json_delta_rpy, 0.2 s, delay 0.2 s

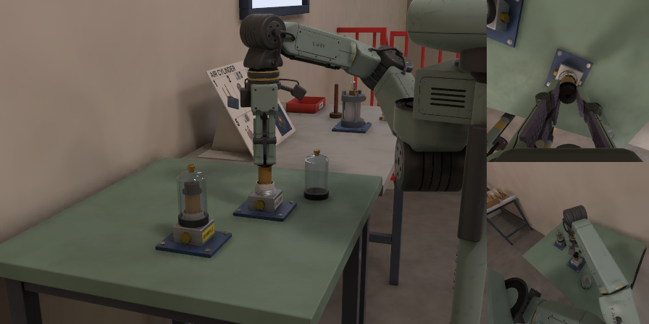R 551 58 127, 0 0 -100, 62 -79 0, 25. Base. Camera -111 980 434, 59 -76 -28, -79 -61 -2

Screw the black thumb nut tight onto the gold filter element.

{"arm": {"position": {"x": 0.1, "y": 0.5, "z": -0.2}, "rotation": {"roll": -0.4, "pitch": -0.2, "yaw": -25.4}, "grip": 0.15}}
